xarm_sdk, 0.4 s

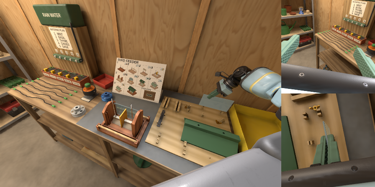R 501 -616 135, 31 36 -88, 76 -65 1, 2. L 285 556 436, 98 19 -9, 17 -97 -17, 110. Base. Head -16 38. Camera 99 -25 592, 76 -22 -62, -28 -96 0
right.set_servo_cartesian([500.5, -616.4, 135.0, 179.5, -28.1, 49.9])
right.set_gripper_position(18)
left.set_servo_cartesian([285.5, 555.9, 435.7, -118.1, -79.2, -51.5])
left.set_gripper_position(850)
base.move(0.0, 0.0, 0.0)
head.move(-16.4, 38.0)

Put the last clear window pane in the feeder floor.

right.set_servo_cartesian([490.2, -535.1, 175.0, 179.7, -28.1, 49.8])
right.set_gripper_position(3)
left.set_servo_cartesian([284.9, 556.1, 435.8, -118.2, -79.2, -51.5])
base.move(0.1, 0.1, 0.0)
